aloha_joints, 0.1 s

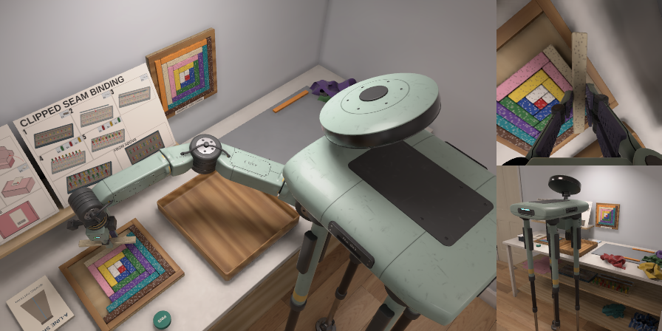R joints -29 102 -94 64 -86 97 33, 573 541 84, 15 -10 -98, 84 -51 18, 21. Torso joints 601. Base. Camera -230 635 1203, 52 -42 -74, -61 -79 2
[-0.510, 1.773, -1.644, 1.109, -1.510, 1.700, 0.583, 0.18, 0.601, 0.000, 0.000, 0.000]

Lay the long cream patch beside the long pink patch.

[-0.585, 1.762, -1.644, 1.009, -1.489, 1.714, 0.726, 0.09, 0.601, 0.000, 0.000, 0.000]
